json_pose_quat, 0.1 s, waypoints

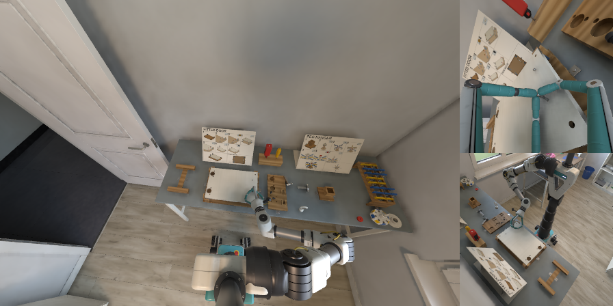R 482 -129 920, 87 18 -46, -45 -9 -89, 4, tips 0 -6 167, 9 4 167, -9 4 167. Base. Camera 47 -5 1982, 57 4 -82, 6 -100 0
{"arm": {"position": [0.482, -0.129, 0.920], "rotation": [0.404, -0.662, 0.539, -0.328], "gripper": 0.004, "thumb": [0.000, -0.006, 0.167], "index": [0.009, 0.004, 0.167], "middle": [-0.009, 0.004, 0.167]}, "base": [0.000, 0.000, 0.000]}

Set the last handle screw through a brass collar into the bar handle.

{"arm": {"position": [0.476, -0.132, 0.918], "rotation": [0.368, -0.683, 0.555, -0.301], "gripper": 0.001, "index": [0.008, 0.004, 0.167], "middle": [-0.006, 0.003, 0.166]}}
